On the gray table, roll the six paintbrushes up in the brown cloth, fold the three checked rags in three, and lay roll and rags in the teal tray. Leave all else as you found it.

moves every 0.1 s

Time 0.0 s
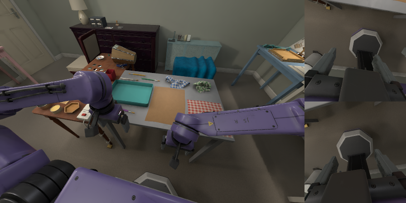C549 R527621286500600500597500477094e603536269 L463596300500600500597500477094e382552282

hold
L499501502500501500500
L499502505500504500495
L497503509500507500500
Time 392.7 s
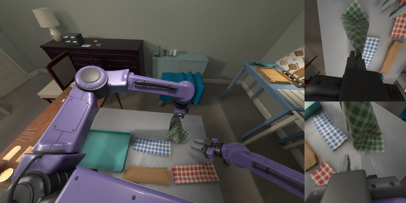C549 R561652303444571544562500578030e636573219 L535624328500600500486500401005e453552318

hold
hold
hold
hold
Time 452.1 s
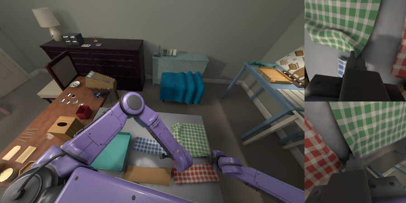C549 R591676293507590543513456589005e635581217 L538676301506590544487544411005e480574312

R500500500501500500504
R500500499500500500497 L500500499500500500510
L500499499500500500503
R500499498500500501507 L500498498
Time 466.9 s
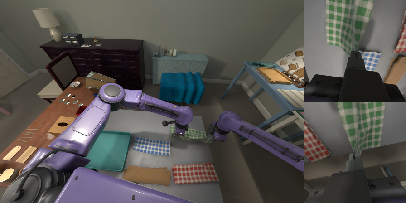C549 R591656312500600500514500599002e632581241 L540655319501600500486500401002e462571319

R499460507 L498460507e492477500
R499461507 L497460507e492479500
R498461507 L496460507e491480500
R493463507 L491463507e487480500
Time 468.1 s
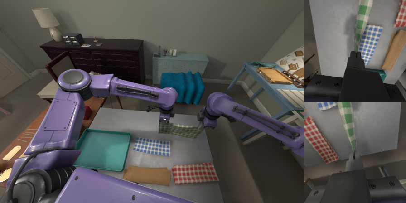C549 R568631318500600500514500599002e627572256 L516630325501600500486500401002e436556320

R460500503 L459500503e462500494
R459500503 L459500503e462501492
R459500503 L459500503e462501490
R459500503 L460500503e461502488
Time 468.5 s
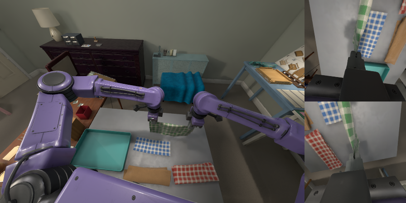C549 R556631319500600500514500599002e620571266 L504631326501600500486500401002e422556317

R459500503 L460500503e463505487
R459500503 L460500503
R460500503 L460500503
R464499502 L464500502
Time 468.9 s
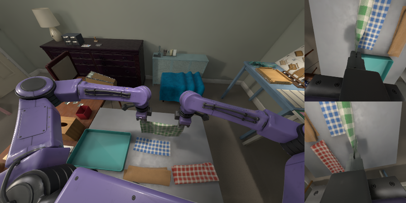C549 R540631320500600500514500599002e612570275 L488631327501600500486500401002e409558311

R470499502e478499518 L469500502
R477500501e485501512 L477500501
R483500501e488502509 L483500501
hold
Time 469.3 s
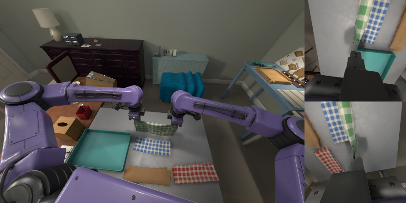C549 R531631320500600500514500599002e606569280 L480631328501600500486500401002e401559307

hold
R499500500 L499500500
hold
hold
hold
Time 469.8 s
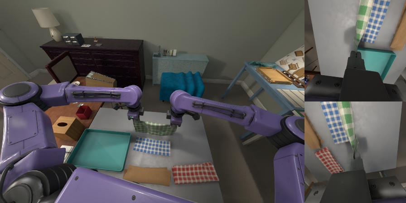C549 R531631320500600500514500599002e605569280 L479630328500600500486500401002e400559306

hold
hold
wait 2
R500503501 L500503500
R500506501 L500506501
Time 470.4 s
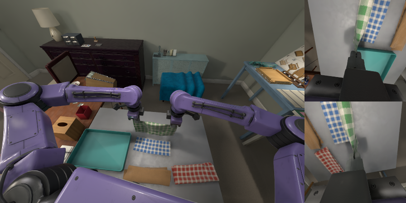C549 R531631321500600500514500599002e605569281 L479631328500600500486500401002e400559306

R500511503 L500511503501500500500
R501514505 L501514505
R501517509 L502517509
R502519512 L502519513
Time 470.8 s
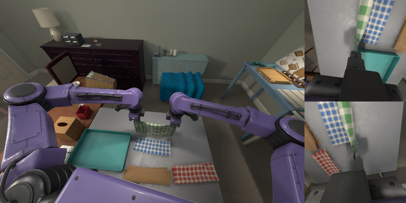C549 R531636323500600500514500599002e604571281 L480636330500600500486500401002e401560307

R502520516e495514503 L502520516
R503520517e493515504 L502520517
R503520518e492515504 L503520518e508512507
R503519518e492513504 L503519518
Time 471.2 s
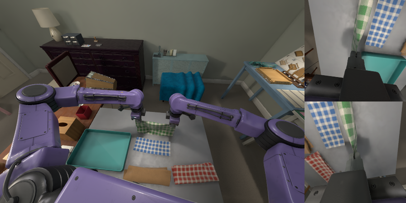C549 R532644329500600500514500599002e602577282 L480644336500600500486500401002e404564310

R503519518e492512504 L503519519
R503519519e491513504 L503518519
R503518519 L503518519
R503518519 L503518519
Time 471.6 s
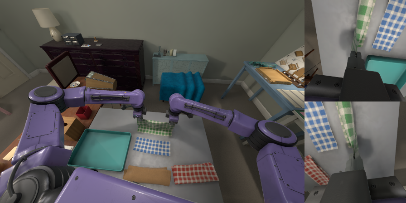C549 R533650335500600500514500599002e598581284 L481650343500600500486500401002e407568312

R503518519 L503518518
R502519518 L503519518
R503518519 L503518519
R503518518e487514504 L503519519
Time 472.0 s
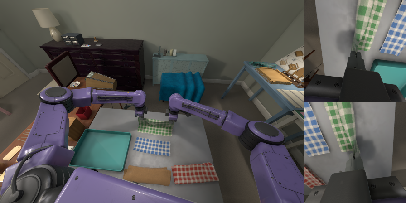C549 R534657342500600500514500599002e594584285 L482657349500600500486500401002e412571315

R503519517502500499500 L502519517503500500500
R502520513506500499500e493509502 L502519513505500500500e505512502
R501517504511501498500e505508496 L500517504511500499500
R499513493516501497500 L499513494516500498500
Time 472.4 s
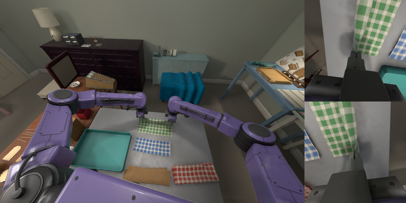C549 R534663346501600508515492599002e592588285 L483663353500600508486508401002e414574315

R498511485519500497500 L497511485519500497500
R498510482520500497500 L498509482520500496500
R498511482520500497500 L498510482520500496500
R497511483520500497500e514509489 L498511483520500497500
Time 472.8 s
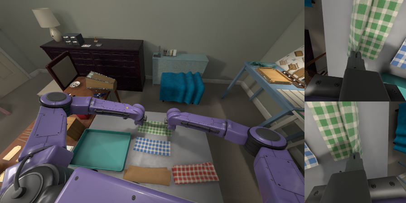C549 R534667340505595531514468594002e599589282 L482667348504595532487532406002e408576313

R497512483520499497500 L498512483520500497500
R497512483519499498500 L498512483520500497500
R497513483519500498500 L498513483519500497500
R497514484518500498500 L498514484518500497500e497525494
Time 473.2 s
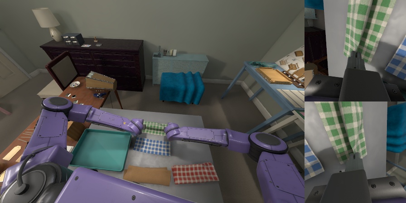C549 R533672334508585552513447584002e602593279 L481672342507585553488553416002e405581311

R497513486516500498500 L498513486515501497500
R498511488513500498500 L499511488513500498500
R498509491510500498500 L499508491510500498500
R499507493507500499500 L500506493507500499500
